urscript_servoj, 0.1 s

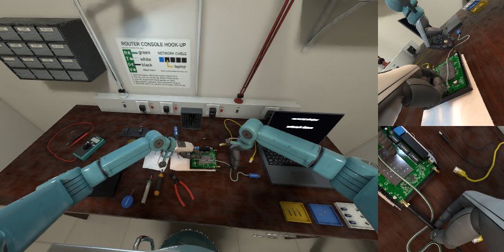R joints 62 37 -75 87 63 -83 48, 446 -198 770, -62 -2 -79, 79 0 -62, 0, tips 16 37 124, 17 58 125, 7 44 64. L joints 44 26 -58 88 63 -47 -29, 481 27 764, 5 -14 -99, -36 92 -15, 0, tips 33 -78 95, 29 -110 121, 5 -40 64. Torso joints 288. Base. Head 3 47. Camera 156 5 1343, 68 4 -73, 6 -100 0
servoj([1.0877, 0.6404, -1.3019, 1.5209, 1.0939, -1.4479, 0.8332]) # right
rq_move(255) # right
set_thumb([0.016, 0.037, 0.124]) # right
set_index([0.017, 0.058, 0.125]) # right
set_middle([0.007, 0.044, 0.064]) # right
servoj([0.7682, 0.4521, -1.0121, 1.5342, 1.1057, -0.8256, -0.4988]) # left
rq_move(255) # left
set_thumb([0.033, -0.078, 0.095]) # left
set_index([0.029, -0.110, 0.121]) # left
set_middle([0.005, -0.040, 0.064]) # left
set_torso([0.288])
set_base([0.000, 0.000, 0.0000])
set_head([0.0602, 0.8147])

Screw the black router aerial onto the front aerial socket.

servoj([0.9822, 0.7986, -1.3278, 1.8762, 0.6995, -1.2865, 1.1051]) # right
rq_move(251) # right
set_thumb([0.015, 0.036, 0.124]) # right
set_index([0.016, 0.059, 0.125]) # right
set_middle([0.006, 0.044, 0.064]) # right
servoj([0.7702, 0.4497, -1.0152, 1.5299, 1.0974, -0.8314, -0.4923]) # left
set_thumb([0.033, -0.078, 0.094]) # left
set_index([0.028, -0.107, 0.122]) # left
set_base([0.000, 0.000, 0.0001])
set_head([0.0577, 0.8148])
